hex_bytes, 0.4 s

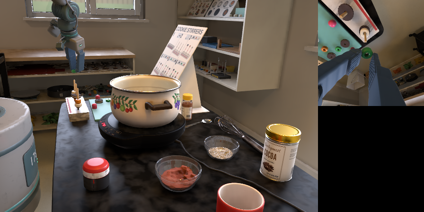R -359 225 1160, -5 94 35, -82 -23 52, 22. Base. Camera 397, 1 32 95, 100 -2 0

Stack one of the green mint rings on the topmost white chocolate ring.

80E81F80B7F180B7CDC83800800800
